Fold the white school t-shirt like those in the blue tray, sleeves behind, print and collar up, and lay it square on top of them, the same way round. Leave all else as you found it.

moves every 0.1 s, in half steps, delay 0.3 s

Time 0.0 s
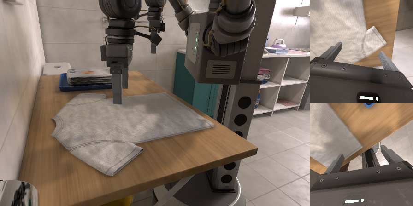C521 R498529484500600500499500600110e496437546 L478544375500600500501500400110e534455353

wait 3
Re496496498 Le496496498
Re492494495 Le495494496
R500502500e489490493 Le492490495
Re489490493 L500502500e492490495
Re488488491 Le491488493
Re486486492 Le491488493
Re485484490 Le489484493
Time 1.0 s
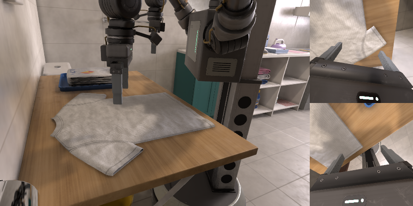C521 R498530484500600500499500600110e495436545 L478544375500600500501500400110e533454352

Re483484487 Le487482494
Re482484485 Le486480492
R501502502e481482483 Le486480492
Re481482483 Le484480493
Re481482483 L501502502e483478494
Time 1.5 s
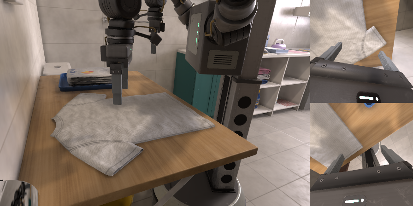C521 R498530484500600500499500600110e492433542 L478544374500600500501500400110e530450351

Re481484483 Le483478494
Re481484483 Le483480494
Re483484482 Le483480494
Re483484482 Le484478496
Re483486482 Le484478496
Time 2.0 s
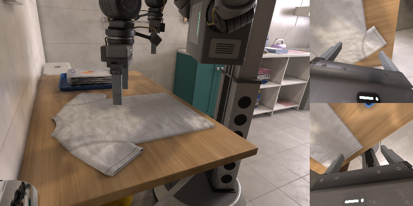C521 R498530484500600500499500600110e487428538 L478544375500600500501500400110e526445349

Re483486482 Le484480496
Re483486482 Le482480497
Re484486481 L500498500e482478497
Re484488481 Le481478500
Re485488483 Le481480500
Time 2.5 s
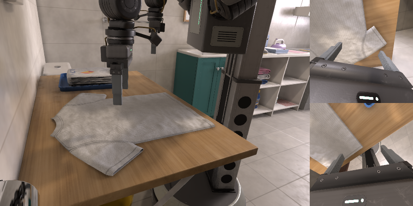C521 R498530484500600500499500600110e483425534 L478544375500600500501500400110e522440348

Re485490483 Le481480500
Re485490483 Le481480500
R500498500e485490483 Le481480500
Re488490484 Le479480501
Re489492486 Le484484500
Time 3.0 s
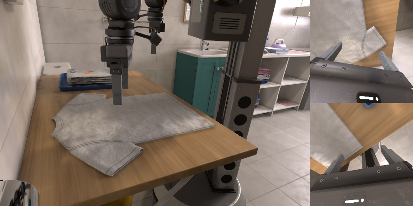C521 R498530484500600500499500600110e479422529 L478544375500600500501500400110e517435348

Re491494489 Le487486501
Re495494491 Le491488501
Re496494493 Le492490502
Re497496495 Le494492501
L500496500
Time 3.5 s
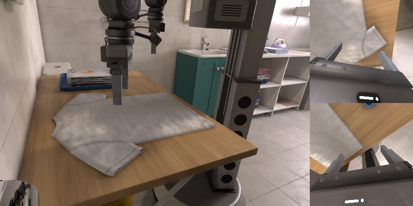C521 R498530484500600500499500600110e476420526 L478544375500600500501500400110e513430349

R500498500e499496498 Le497494499
Re499496498
hold
hold
hold
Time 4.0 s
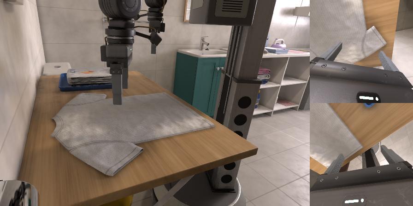C521 R498530484500600500498500600110e475419525 L478544375500600500501500400110e511429349

hold
L501498497
L500496493
L501494486499502503500
L504492479500504504500
L505490474501504506500
L505488469501504506500
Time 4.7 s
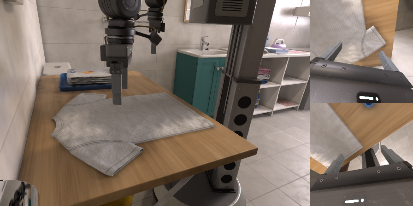C521 R498530484500600500498500600110e475419524 L478544374500600500501500400110e511428349

L506488464500506507500e545498478
L510490462501508509500e551500477
L513492462502508511500e559504474
L514494464503510510500e564514471
L516498467504512511500e569524471
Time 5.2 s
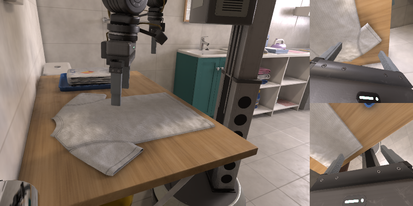C521 R498530484500600500499500600110e475419524 L479541366495600501497501400110e520428344

L514504473507514512500
L515512482507516512500
L512518493508518514500
L510524506509522515500
L505532520511526519500e564578486
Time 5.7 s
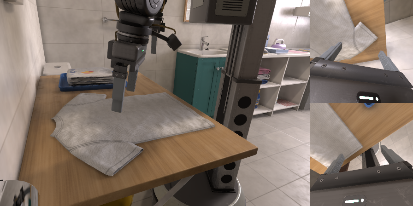C521 R498530484500600500498500600110e475419524 L483541358485599506487504401110e536432337

L495536535512528521500e552586490
L486540555513532522500e543598498
L475540571513536522500e525606504
L464540591514542527500e513614511
L450532611514546531500e492610518
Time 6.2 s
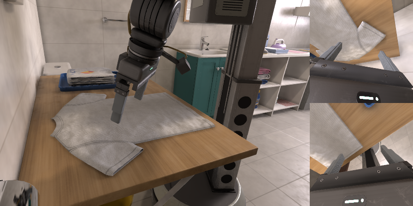C521 R498529484500600500498500600110e475419524 L484548362474594520465510407110e552449332

L444528629512548532500e476610526
L434516647513554537500e456610535
L427504660510558541500e439602543
L424492673506560545500e421592551
L424478682503562547500e409582559
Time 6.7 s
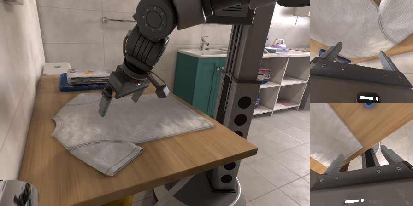C521 R498529484500600500499500600110e475419524 L473557388464583542431507428110e553476336

L429462689500564551500e395568567
L435448692499566554500e385552573
L447438692496568556500e378532577
L465448676488566551500e377512578
L486476648478560541500e381490573
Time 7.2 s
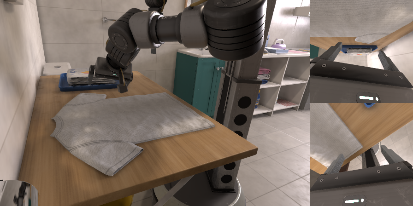C521 R498529484500600500499500600110e475419524 L455552432463566565407475473110e534498349

L504506612468552533500e391472567
L511520584462550530500e400458562
L510522564458548532500e404446562
L504522546456546531500e410438563
L499520529456544531500e419432560
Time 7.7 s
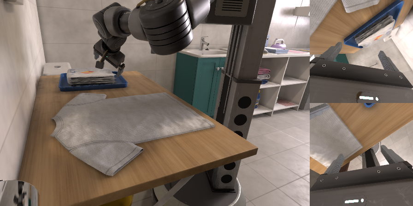C521 R498529484500600500499500600110e475419524 L450546469476566571422444526110e504500367

L491516512456542531500e428428559
L484514496454540532500e435422555
L476508484454538532500e444424554
L469504474456536531500e452422552
L465498469457532530500e460426547
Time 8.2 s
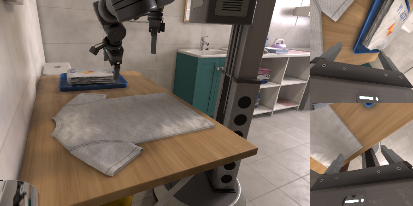C521 R498530484500600500499500600110e475419524 L449551477480584551457446572110e483485382

L462494464460528526500e467430543
L460488461461526525500e473434541
L458484460465522523500e479440536
L460480461468518521500e485446534
L465480465472514516500e488454526
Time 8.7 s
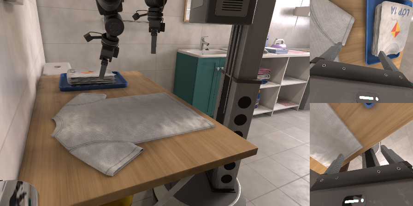C521 R498530484500600500499500600110e475419524 L441551470468591526492470595110e472467394

L470482469476512514500e491462524
L476484475481510511500e492466518
L480486482487508510500e494472513
L486490488491506508500
L494496494495502503500
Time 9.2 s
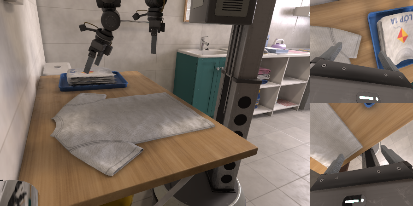C521 R498530484500600500499500600110e475419524 L432547462457590509509494599110e468454401

hold
hold
hold
R505512497500496500494 L498508501500500500494
R510526497500490500485e489536490 L497514502500500500485
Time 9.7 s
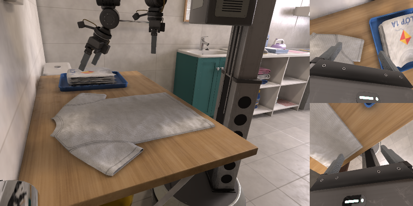C521 R498529484500600500499500600110e475419525 L430545459453588506512500599110e468450403

R515540494500486500500e482560490 L495520503
R516546493500484500480e480574491 L493524504500500500479
R520554490500482500500e482586490 L494528506
R522556489500480500489e489586486 L491528505500500500489
R523560488500478500500e494590485 L492530507
R524562490500478500489e500590484 L492532507500500500489
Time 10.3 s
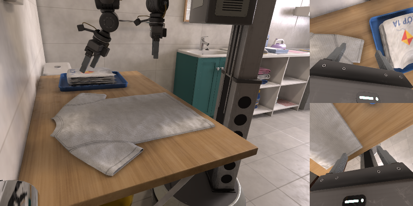C521 R500536483500600500490500600083e472429523 L429549460454588506512500599083e468453405

R524562490500478500500 L492530507
R523560491498478501491e506584490 L491530505500500500491
R520554490498480501500e509570488 L493528504
R518548492500482500494e511556487 L493526504500500500494
R516542493500486500500e512550488 L495522503
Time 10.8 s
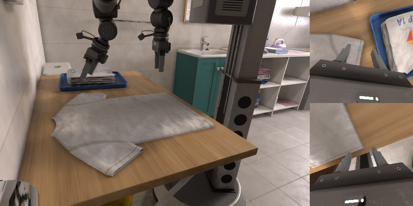C521 R506551481501600500473500596061e471450519 L427556461454588506512500599061e467458407

R515534494500488500500e507554500 L495516503
R508520498e505540504 L498510504
R502508499
hold
hold
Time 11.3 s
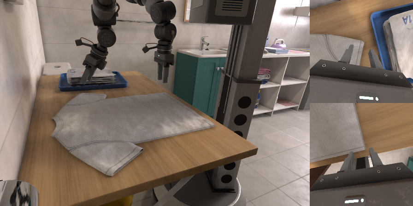C521 R510563478500600500459500591045e473465517 L425562462454588505512500599046e467463409

hold
hold
R501500502 L499500503 B500500502
R499500503 L499500505500502500500 B500500505
R500500504 L500500507 B500500507
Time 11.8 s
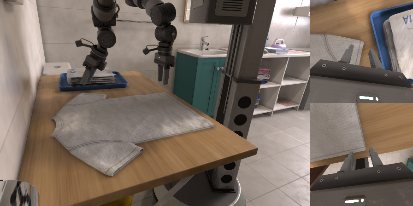C521 R510564478500600500458500591045e473467518 L425563463454588506512500599046e467463410

R500500504500502500500 L498500508 B500500509
R499500505 L498500513501502502500 B500500511
R498500508500504500500 L497498518501504502500 B500500514
R499500510500504500500 L495498524500506500500 B500500516
R498498513500506500500 L494498529500506500500 B500500517
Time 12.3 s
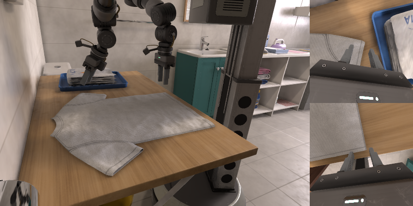C521 R511564478500600500457500590045e473467516 L425563461454588505511500599046e469464409

R497500514500506500500 L494500534500506500500 B500500518
R496500516500508500500 L494500536500506500500 B500500520
R497500518500508500500 L491500540500508500500 B500500521
R495500519500508500500 L491500543500508500500 B500500522
R495500519500508500500 L490500546500508500500 B500500523
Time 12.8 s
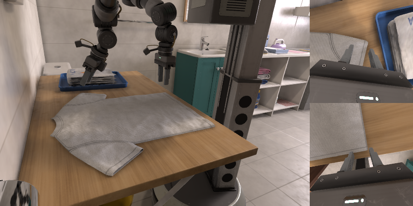C521 R511564476500600500455500589045e470467512 L426563458453588505509500600046e473464406

R496500521500510500500 L491498547500508500500 B500500523
R497500523500510500500 L490498550500510500500 B500500524
R495500524500510500500 L489500553500510500500 B500500524
R495500524500510500500 L489500553500510500500 B500500524
R494500522500510500500 L489500556500510500500 B500500524
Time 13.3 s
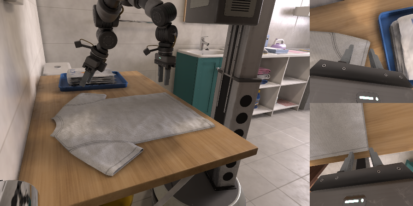C521 R511564475500600500454500589045e467468507 L426563456453588504508500600046e478465406

R494500522500510500500 L488500551500510500500 B500500523
R495498524500510500500 L488500551501510502500 B500500522
R495500524500510500500 L488498551501510502500e492496545 B500500521
R494500522500508500500 L488498551500510500500e493498544 B500500520
R495500519500508500500 L489498548500510500500e494502541 B500500519
